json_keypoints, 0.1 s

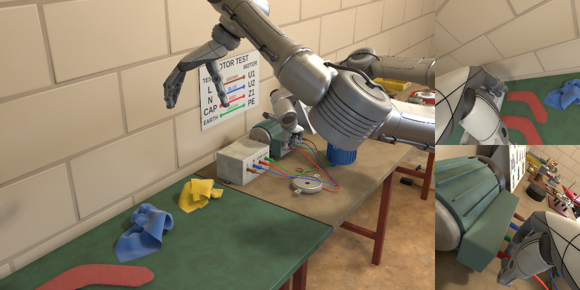R 697 -319 59, 12 -2 -99, -15 -99 0, 0, tips 18 42 121, 19 62 123, 7 48 68, -11 46 60. L 611 454 512, 0 0 -100, -89 -46 0, 104, tips 9 10 133, 25 -112 135, 6 -113 135, -11 -113 131. Camera 64 1250 833, 48 -77 -41, -85 -52 -2
{"right": {"points": [683.2, -317.4, 178.5, 698.7, -309.6, 59.3, 695.7, -329.3, 59.3], "thumb": [18.4, 42.2, 121.2], "index": [19.2, 62.1, 122.6], "middle": [7.1, 48.3, 67.9], "ring": [-10.7, 46.2, 60.1]}, "left": {"points": [610.3, 453.5, 632.0, 555.7, 425.0, 511.9, 665.5, 482.0, 512.1], "thumb": [8.8, 9.9, 133.1], "index": [24.9, -112.5, 134.8], "middle": [6.5, -112.6, 135.3], "ring": [-11.4, -113.2, 131.3]}}

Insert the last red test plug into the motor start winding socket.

{"right": {"points": [690.6, -318.9, 179.0, 706.6, -311.1, 59.9, 703.6, -330.9, 59.9], "thumb": [20.4, 72.2, 105.2], "index": [26.0, 31.0, 99.6], "middle": [7.1, 48.1, 67.9], "ring": [-10.6, 45.4, 60.7]}, "left": {"points": [610.8, 453.4, 631.9, 556.0, 424.9, 511.8, 665.8, 481.9, 512.0]}}
